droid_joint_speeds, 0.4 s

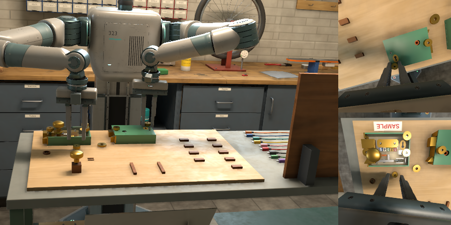R joints 84 46 -88 118 -95 90 -100, 530 -218 942, 0 0 -100, 15 99 0, 37. L joints 101 21 -109 134 -93 72 103, 394 54 941, 0 0 -100, -15 -99 0, 22. Torso joints 723. Base. Camera 2021 -291 1481, -93 24 -28, 23 97 7

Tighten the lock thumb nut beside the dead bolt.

[0.00, 0.00, 0.00, 0.00, 0.00, 0.00, 0.00, 0.71, 0.04, -0.01, -0.04, 0.00, 0.01, -0.05, -2.01, 0.90, -0.002, 0.000, 0.000, 0.000]
